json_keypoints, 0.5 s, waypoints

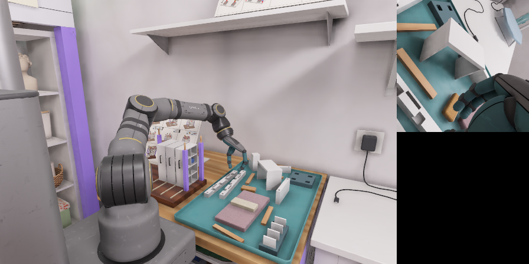R 530 -37 76, -21 3 -98, 8 -100 -5, 25, tips 13 21 105, 20 58 105, 5 58 106. Base. Camera -245 -390 438, 80 54 -26, 55 -83 -2
{"arm": {"points": [555.6, -41.4, 193.6, 528.2, -15.1, 77.6, 531.9, -59.7, 75.2], "thumb": [13.0, 20.8, 104.6], "index": [19.7, 58.3, 105.1], "middle": [5.5, 58.1, 105.5]}, "base": [0.0, 0.0, 0.000]}

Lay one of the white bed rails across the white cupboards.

{"arm": {"points": [555.0, -42.3, 138.0, 529.3, -14.8, 21.8, 531.9, -59.7, 19.4], "thumb": [13.1, 21.1, 104.6], "index": [19.7, 57.8, 105.0], "middle": [5.5, 58.0, 105.5]}}
